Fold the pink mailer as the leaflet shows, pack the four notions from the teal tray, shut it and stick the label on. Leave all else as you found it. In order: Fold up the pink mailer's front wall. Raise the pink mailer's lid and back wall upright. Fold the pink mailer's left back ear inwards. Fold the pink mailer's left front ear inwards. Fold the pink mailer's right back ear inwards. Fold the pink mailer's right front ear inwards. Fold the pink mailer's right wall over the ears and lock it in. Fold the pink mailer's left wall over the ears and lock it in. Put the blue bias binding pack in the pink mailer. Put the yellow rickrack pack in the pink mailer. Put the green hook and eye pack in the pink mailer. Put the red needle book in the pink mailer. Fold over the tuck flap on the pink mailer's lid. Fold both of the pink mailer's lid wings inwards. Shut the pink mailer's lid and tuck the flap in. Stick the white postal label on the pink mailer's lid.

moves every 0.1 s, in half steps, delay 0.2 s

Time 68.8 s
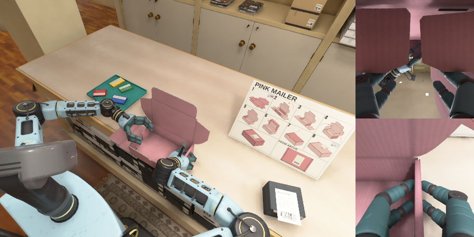C548 R519690363541565564584499446003t520495631i519515629m481515628r481489626e555648279 L472677385583521448553499585068t518543631i519459631m481459631r481541631e357651388

R508532494i500490497
hold
Rm500498500
Rt498513494
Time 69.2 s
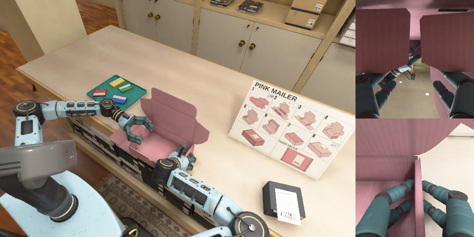C548 R519690363542565564584499446004t520495631i519515629m481516628r481486627e555647279 L472677385583521448553499585068t518543631i519459631m481459631r481541631e357651388

R508522498504500500500
R510516500502500502500
R510514500
hold
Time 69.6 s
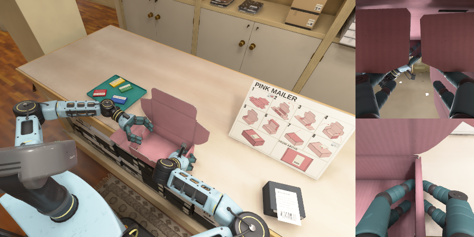C548 R519690363541566563584499446004t520496631i519516629m481516628r481486627e555647279 L472677385583521448553499585068t518543631i519459631m481459631r481541631e357651388

R508514498
hold
hold
hold
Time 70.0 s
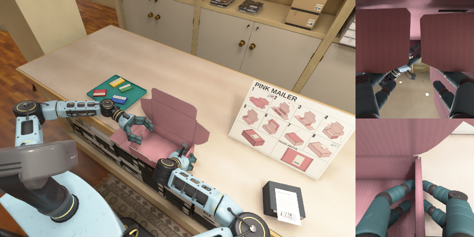C548 R519690363541566563584500446004t519495631i519516629m481516628r481486627e555647279 L472677385583521448553499585068t518543631i519459631m481459631r481541631e357651388

L510506492
L520510487500502500500
L527510481
L525506483m500499500r500501500
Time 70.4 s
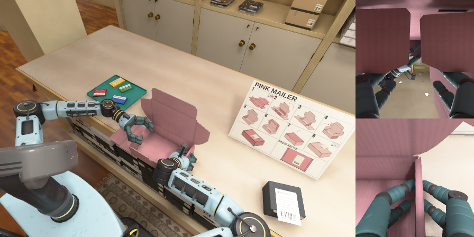C548 R520690363541566563584500446004t519496631i519516629m481516628r481486627e555647279 L474677384583521448553499585068t518543631i519459631m481459631r481541631e358651389

L516492489t500501500i500498500m500498500r500502500
L506478494500500498500t500502500i500496500m500496500r500504500
L488464506510500494500t500504500i500495500m500495500r500505500
L463460517522498489500
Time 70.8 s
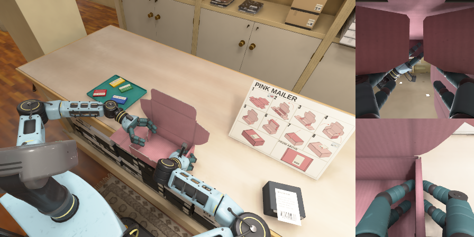C548 R520690363541566563584500446004t519496631i519516629m481516628r481486627e555647279 L476676383582521447554499584070t518544631i519457631m481457631r481543631e359651390

L427464533535498485500m500497500r500503500
L396470546543498482500t500495500i500506500m500505500r500495500
L384480550547498480500t500495500i500506500m500505500r500495500
L388488546551498478500i500506500
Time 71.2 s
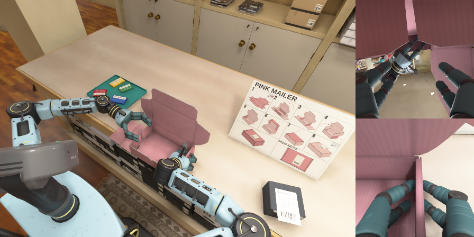C548 R520690363541566563584500446004t519496631i519516629m481516628r481486627e555647279 L465669388585524453552480583075t518546631i519454631m481454631r481546631e349649383

L401502536559498474500t500495500i500505500m500505500r500495500
L409514527567498472500i500507500m500507500r500493500
Re502504498 L415524517573498471500t500484498i500524497m500524497r500477497e445510420
L418534509573498469500t500494499i500509499m500509499r500491499e451514416
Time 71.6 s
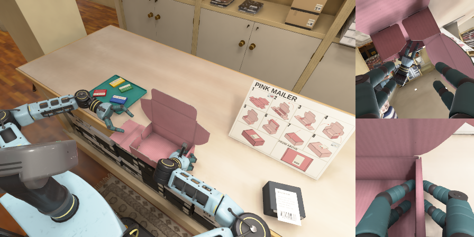C548 R520690363541566563584500446004t519496631i519516629m481516628r481486627e555647278 L446668395590525463544445571061t518539631i519462631m481461631r481539631e336649370

L424542505573498469500t500502500i500495500m500496500r500504500e457516418
L428550501573498469500e465522421
L436556498573498469500i500490501e473522429
L442560496571496471500e480528435
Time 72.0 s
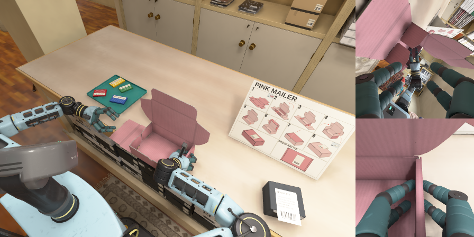C548 R520690363541566563584500446004t519496631i519516629m481516628r481486627e555647279 L432675397595521476529412538053t518536631i519466630m481466631r481534631e328652355

L450568494561488478500e484528435
L458576493547478486500e488530434
L468592491526466493500e491532428
L476600491512460496500e494530432
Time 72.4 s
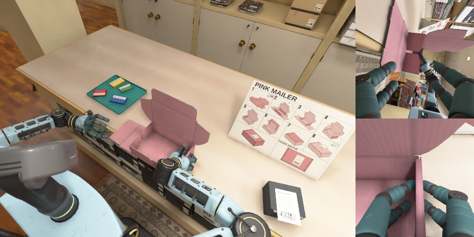C548 R520690363541566563584500446004t519496631i519516629m481516628r481486627e555647279 L422686397599513490514401503059t518538631i519462631m481462631r481538631e325657343

L486576492504470500500e498520452
L494540496
hold
L502504500
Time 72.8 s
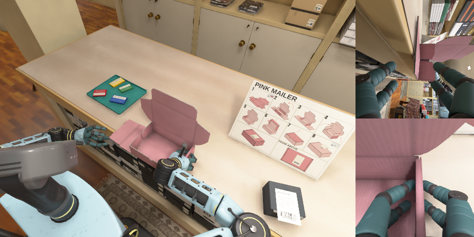C548 R520690363541566563584500446004t519496631i519516629m481516628r481486627e555647279 L418699396599511509511401500059t518538631i519462631m481462631r481538631e324662334

hold
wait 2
L504502502
hold
hold
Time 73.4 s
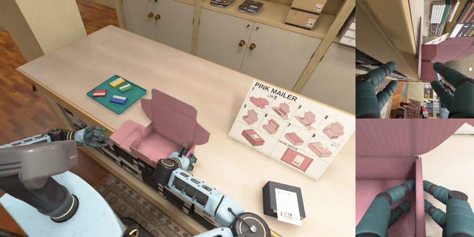C548 R520690363541566563584500446004t519496631i519516629m481516628r481486627e555647279 L418699396599512509512401500059t518538631i519462631m481462631r481538631e324662334

hold
L508538502500498500500
L512570502500496500500
L516578501500496500500e509524528
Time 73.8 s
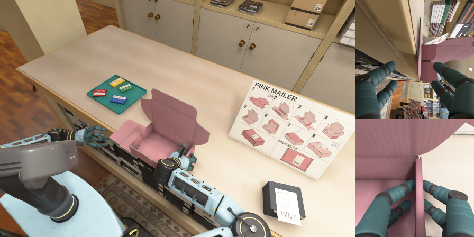C548 R520690363541566563584500446004t519496631i519516629m481516628r481486627e555647279 L418701396599512509512401500059t518538631i519462631m481462631r481538631e324662335

L520562495500496500500e506484556
L533540483e505456572
L545526474e507448574
L549512468e508466550
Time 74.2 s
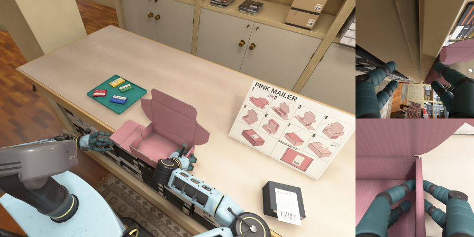C548 R520690363541566563584500446004t519496631i519516629m481517628r481486627e555647279 L422712396599511511511401500059t518538631i519462631m481462631r481538631e326662344

L543498472e503476526
L533466477498502502500
L525438485496504504500
L516422487490512508500
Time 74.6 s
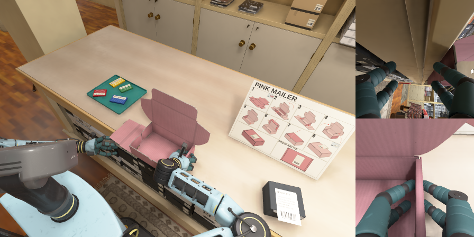C548 R520690363541566563584500446004t519496631i519516629m481517628r481486627e555647279 L429711391599512511512401501059t518538631i519462631m481462631r481538631e327657351

L512420486484520509500
L513422484478528513500
L517426483478532513500t501501500
L523428479477534515500
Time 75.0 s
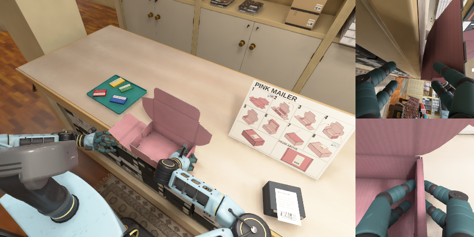C548 R520690363540566563584500446004t520497631i519517630m481516628r481486627e555647278 L431697388598518500518402508059t518538631i519462631m481462631r481538631e326648349

Rt499509496m500497499 L531432477477534515500
L537436473479530515500
L543442470482526513500
L549450464486522513500
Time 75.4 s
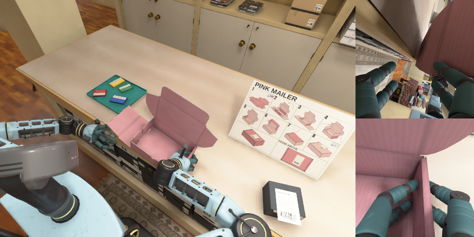C548 R521691363541565564584500446004t520499630i519520630m481515628r481486627e555647278 L436685383594526477530406517060t519538631i519462631m481462631r481538631e327643354

L555458460487520516500
Rt498506497i500484494m500501500r500499500 L558466458491520518500t499500500
L559476460495520522500
Rr500502499 L557484462505522526500
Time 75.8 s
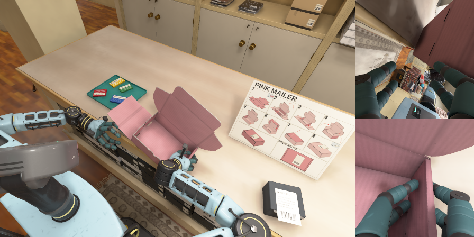C548 R520691363541565564584501446005t520500630i519521631m481514628r481484628e555648278 L445676377587532462542411520060t519538631i519462631m481462631r481538631e331644362

L551492468511520526500
L535496479511514518500
hold
Lt500501500
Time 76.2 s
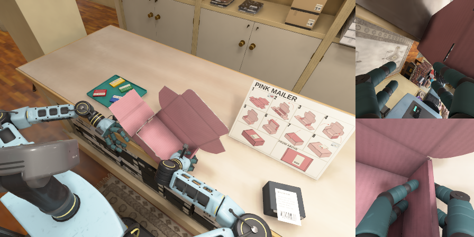C548 R521692363540565564584502446006t520499630i519522631m481515628r481481628e556648277 L454675371576546454556418511059t518537631i519462631m481462631r481538631e339649374

hold
Lt500502500
L494502502
Rt498505498i500482493 L467508519498494490500
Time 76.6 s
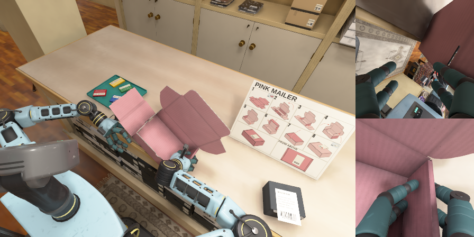C548 R520692363539566565584503446006t520499630i519522631m481516628r481481628e556648277 L455674371575547454557418510059t518537631i519462631m481462631r481538631e340649375

R500504498 L435516538495486480500
Rr500507499 L410524551495482474500t501501500
L406530557497486476500e457476428
L410540561506498486500
